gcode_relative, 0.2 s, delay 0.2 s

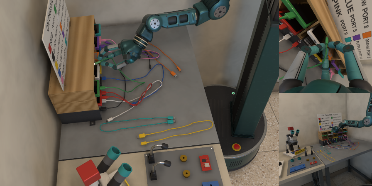R 562 254 188, 92 21 -34, 36 -80 47, 6, tips 0 -9 152, 16 9 152, -6 4 152. Base. Camera 245 1081 1058, 13 -61 -78, -99 -14 -6

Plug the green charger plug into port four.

G91 G1 X-0.6 Y-0.1 Z2.0 A0.0 B0.0 C0.0 S5.4
M100 (index) -0.9 -0.6 -0.1
